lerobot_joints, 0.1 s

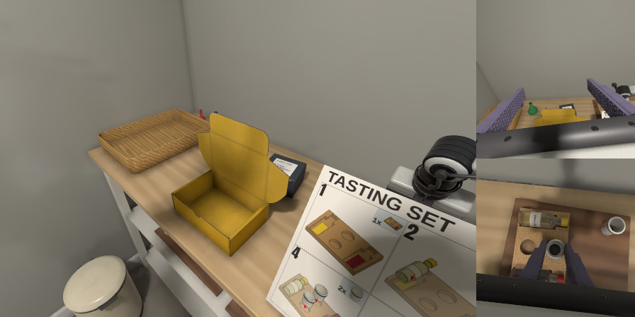R joints 106 59 -119 96 -109 70 87, 547 -425 56, 30 -28 -91, -70 -71 -1, 37. L joints 100 36 -22 109 -102 96 32, 453 138 592, 77 -57 -27, -59 -81 3, 128. Torso joints 391. Base. Camera 158 1 499, 83 1 -56, 1 -100 0
{"right_j1.pos": 105.8, "right_j2.pos": 59.0, "right_j3.pos": -119.2, "right_j4.pos": 96.3, "right_j5.pos": -108.6, "right_j6.pos": 70.3, "right_j7.pos": 86.8, "right_grip.pos": 29, "left_j1.pos": 99.6, "left_j2.pos": 36.4, "left_j3.pos": -21.8, "left_j4.pos": 109.0, "left_j5.pos": -102.5, "left_j6.pos": 96.4, "left_j7.pos": 32.0, "left_grip.pos": 100, "t1.pos": 390.9, "forward.pos": 0.0, "left.pos": 0.0, "turn_left.pos": 0.0}

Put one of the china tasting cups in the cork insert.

{"right_j1.pos": 105.3, "right_j2.pos": 58.5, "right_j3.pos": -119.3, "right_j4.pos": 95.8, "right_j5.pos": -108.6, "right_j6.pos": 70.3, "right_j7.pos": 87.0, "right_grip.pos": 37, "left_j1.pos": 99.6, "left_j2.pos": 36.3, "left_j3.pos": -21.8, "left_j4.pos": 109.0, "left_j5.pos": -102.5, "left_j6.pos": 96.4, "left_j7.pos": 32.1, "left_grip.pos": 100, "t1.pos": 390.9, "forward.pos": 0.0, "left.pos": 0.0, "turn_left.pos": 0.0}
